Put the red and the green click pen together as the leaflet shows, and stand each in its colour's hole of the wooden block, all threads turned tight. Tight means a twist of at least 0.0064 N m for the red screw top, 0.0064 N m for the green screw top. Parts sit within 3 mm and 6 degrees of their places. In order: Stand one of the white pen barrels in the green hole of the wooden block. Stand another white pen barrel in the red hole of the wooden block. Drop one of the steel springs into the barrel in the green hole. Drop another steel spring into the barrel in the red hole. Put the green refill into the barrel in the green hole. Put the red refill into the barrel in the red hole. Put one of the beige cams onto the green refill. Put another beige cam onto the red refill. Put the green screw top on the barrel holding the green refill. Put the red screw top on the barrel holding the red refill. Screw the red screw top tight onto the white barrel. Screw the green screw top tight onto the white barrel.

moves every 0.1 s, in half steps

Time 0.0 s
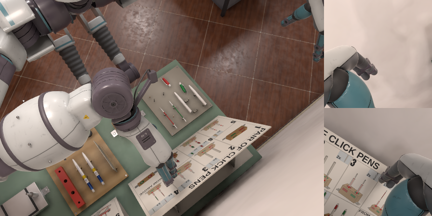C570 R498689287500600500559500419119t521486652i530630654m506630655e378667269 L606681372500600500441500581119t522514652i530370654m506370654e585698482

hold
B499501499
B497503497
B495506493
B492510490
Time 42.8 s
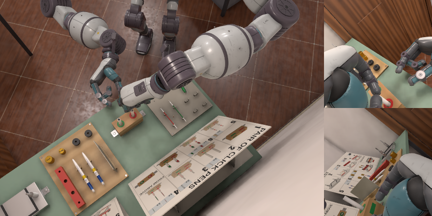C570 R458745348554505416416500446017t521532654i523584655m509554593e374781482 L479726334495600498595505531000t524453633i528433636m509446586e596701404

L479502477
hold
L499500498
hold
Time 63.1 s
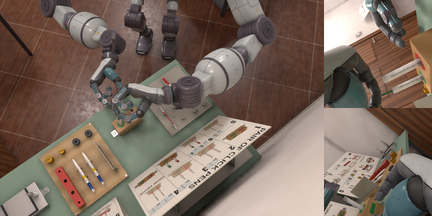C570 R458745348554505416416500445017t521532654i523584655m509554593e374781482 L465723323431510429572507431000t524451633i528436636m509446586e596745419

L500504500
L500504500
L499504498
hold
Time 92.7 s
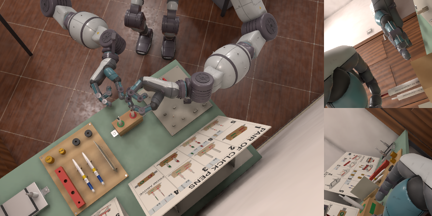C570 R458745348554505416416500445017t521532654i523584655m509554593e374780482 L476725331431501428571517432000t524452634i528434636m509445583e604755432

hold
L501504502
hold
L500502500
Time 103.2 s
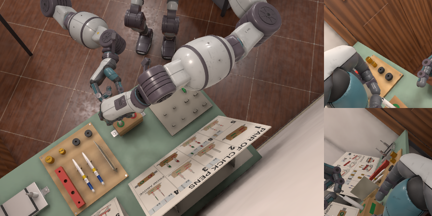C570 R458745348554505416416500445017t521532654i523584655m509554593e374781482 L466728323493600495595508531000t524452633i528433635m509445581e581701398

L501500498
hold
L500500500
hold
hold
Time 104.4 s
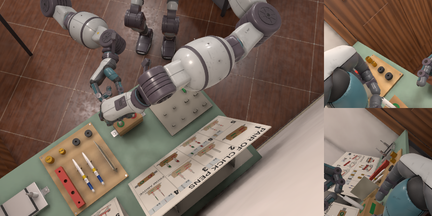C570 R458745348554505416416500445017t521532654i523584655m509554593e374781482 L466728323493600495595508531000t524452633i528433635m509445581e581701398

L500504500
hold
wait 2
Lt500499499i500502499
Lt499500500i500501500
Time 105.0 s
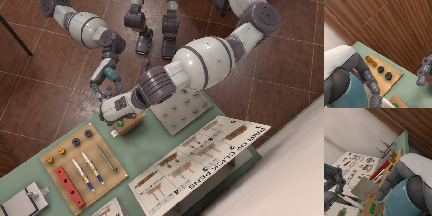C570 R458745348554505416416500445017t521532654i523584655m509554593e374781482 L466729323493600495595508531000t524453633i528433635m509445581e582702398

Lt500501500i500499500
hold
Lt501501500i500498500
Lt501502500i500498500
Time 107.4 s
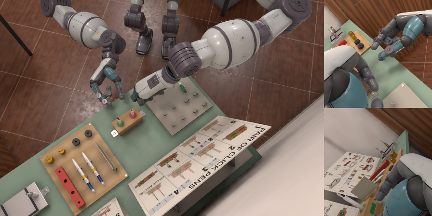C570 R458745348555505416416500445017t521532654i523584655m509554593e374780482 L491747350500600499590500544006t524461633i526423635m509446593e613707416

L506530507
hold
hold
hold
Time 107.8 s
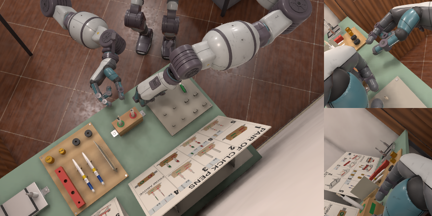C570 R458745348554505416416500445017t521532654i523584655m509554593e374780482 L492751351500600500589500545006t524461633i526423635m509446593e614709417

hold
L494516502499496498500
L489532505499492498500
L490538507
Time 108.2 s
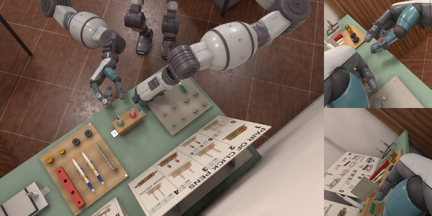C570 R458745348554505416416500446017t521532654i523584655m509554593e374780482 L491754351501600500588500547006t524461633i526423635m509446593e613710416

L497534503500496500500
L501520502
hold
Lt500499500
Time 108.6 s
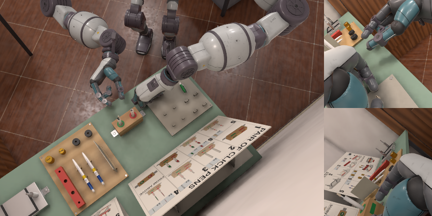C570 R458745348554505416416500445017t521532654i523584655m509554593e374780482 L490757351500600499587500549005t524460633i527424634m509445593e613712417

Lt500497499i500502500m500500496
hold
L500504500
L502496501m500500496
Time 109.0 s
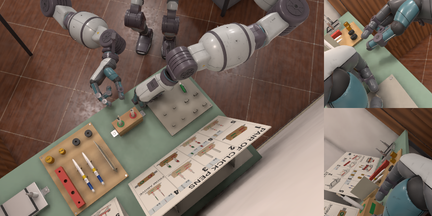C570 R458746348554505416416500445017t521532654i523584655m509554593e374780482 L490757351501600500587500549002t524458632i527425634m509445589e613712417

L503496503m500500496
L503498503t500503502i499498502m500500503e504490501
L502502501t500503501m500500503
Lm500500506
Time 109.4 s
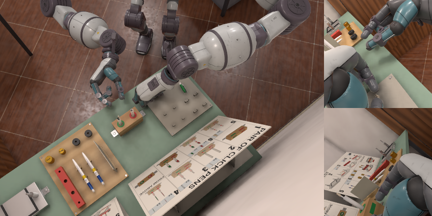C570 R458745348554505416416500445017t521532654i523584655m509554593e374780482 L491757352501600499587500549004t524460633i527425635m509446590e613711417

Lt500501500
L500500500i500498500
L500502500
Li499498501
L501504502
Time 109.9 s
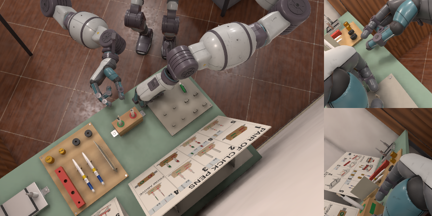C570 R458745348554505416416500445017t521532654i523584655m509554593e374780482 L491757352501600499587500549005t524460633i526423635m509446593e613711417

hold
L500506500
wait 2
Lt500499500
Lt500496500i500503501
Lt500495500i500504501
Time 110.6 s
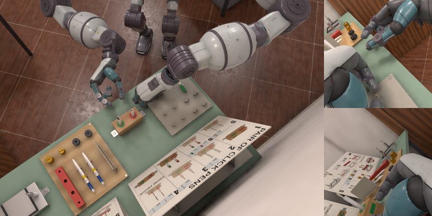C570 R458745348554505416416500445017t521532654i523584655m509554593e374780482 L491757352500600499587500549003t524458633i527425635m509446593e614711417

hold
Lt500497500i500504500
Lt500497500i500504501
Lt500497500i500504501
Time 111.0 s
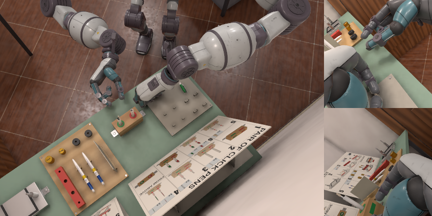C570 R458745348554505416416500445017t521532654i523584655m509554593e374780482 L491757352500600499587500549000t524454633i527430635m509446593e613711417

Lt500497500i500504501
Lt500496500i500504501
Lt500501500i500500501
Lt501499498i500501499m500500499
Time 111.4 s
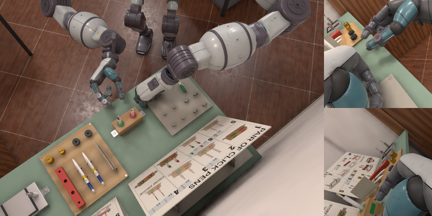C570 R458745348554505416416500445017t521532654i523584655m509554593e374780482 L491757352500600499587500549000t524452634i528433635m509446593e613711417

Lt501498498i500501499m500501496
hold
L501492502t500497499i500502500m500500496
L500476500m500500496
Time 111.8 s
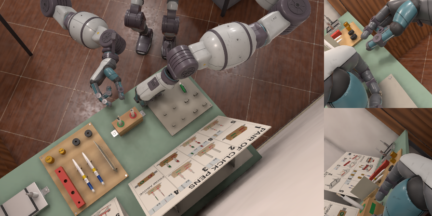C570 R458746348554505416416500445017t521532654i523584655m509554593e374781482 L491756352501600500587500549000t524451632i528433635m509446588e613711417

L495452491501502502500t500499500i500501500m500500496
L490434480499504502500m500500496
L483422470499506502500m500499498e477468478
L478416460499510502500e469464471
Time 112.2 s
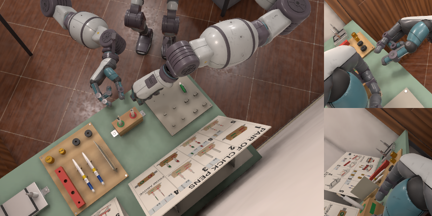C570 R458745348554505416416500446017t521532654i523584655m509554593e374780482 L488741347499600499589502545000t524451632i528433635m509445584e611706414

L475418451497512503500m500500501
L472426446497512503500
L468440440495512506500
L465456435495514506500t500498500
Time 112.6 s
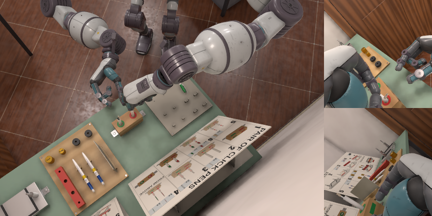C570 R458745348554505416416500446017t521532654i523584655m509554593e374781482 L482726335495600496593506536000t524451632i528433635m509446585e601701407

L469480444497512505500i500502499m500500499e451492473
L478498460497508503500t500498499m500499498
L490506480t500498499i500503499m500499497
hold
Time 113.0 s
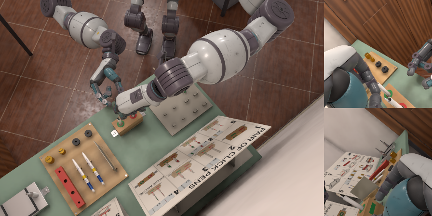C570 R458746348554505416416500446017t521532654i523584655m509554593e374781482 L477725327493600496595508531000t524451632i528434635m509445582e592700402

Lm500500498
hold
Lt500499500i500501500
Lm500500502
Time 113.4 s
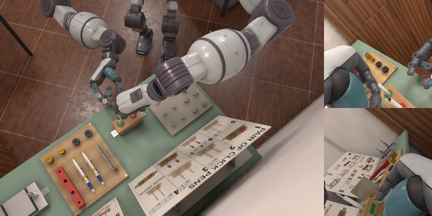C570 R458745348554505416416500445017t521532654i523584655m509554593e374781482 L477725328493600495595508532000t524451633i528434635m509445581e593700402

Lm500500503
hold
Lm500500502
hold
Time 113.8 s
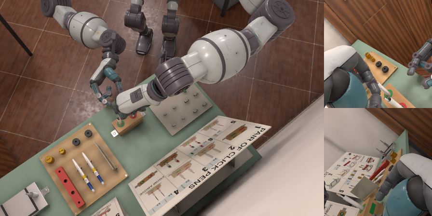C570 R458745348554505416416500445017t521532654i523584655m509554593e374781482 L477725328493600495595508532000t524451633i528434635m509445584e593700402

hold
hold
hold
hold
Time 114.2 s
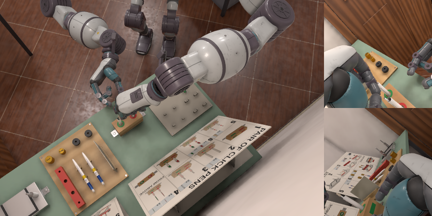C570 R458745348554505416416500445017t521532654i523584655m509554593e374781482 L477725328493600495595508532000t524451633i528434635m509445585e593700402

hold
L504480501
L510460505t500501500i500499500m500501502
L523442521500504500500t500507501i499493500m500500503
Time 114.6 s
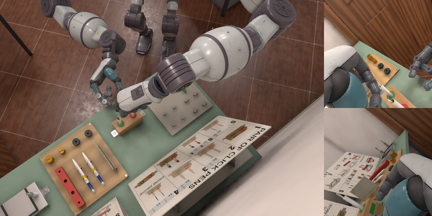C570 R458745348554505416416500445017t521532654i523584655m509554593e374781482 L479720329493600495595508531000t524452633i528433636m509446586e593699403

L539442535502506499500t500512502i498488500m500498505
L560458549501510498500t500511500i498488500m500498504
L575482564501514498500m500500503e570494540
L582496568503514497500m500502504e576498547
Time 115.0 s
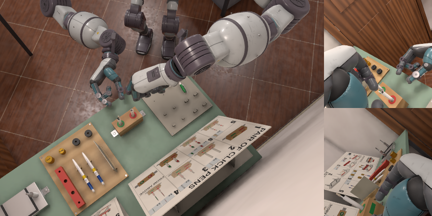C570 R458745348555505416416500445017t521532654i523584655m509554593e374780482 L493712340494600495597507523010t524463633i526421636m509444590e604696408

L583496570503514497500i500499500e575500551
L581498570505516496500e569502551
L580498569505516496500e562500551
L583500570505514496500e564502557
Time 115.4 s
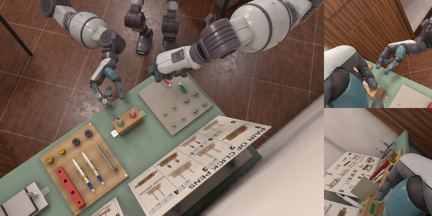C570 R458745348555505416416500445017t521532654i523584655m509554593e373780482 L510711356496600497599504513010t524464633i526420636m509446593e620696420

L583500570503514497500e563500561
L581504570503516497500e559498562
L581506570503516497500e559496566
L581510572503516497500e558496571
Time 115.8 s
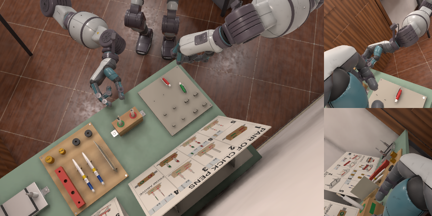C570 R458746348555505416416500445017t521532654i523584655m509554593e374780482 L528712371498600498600502502010t524464633i526420636m509446593e634696434

L579510573503516497500e554494574
L579512573503516497500
L579516571503516497500
L577520572503516497500
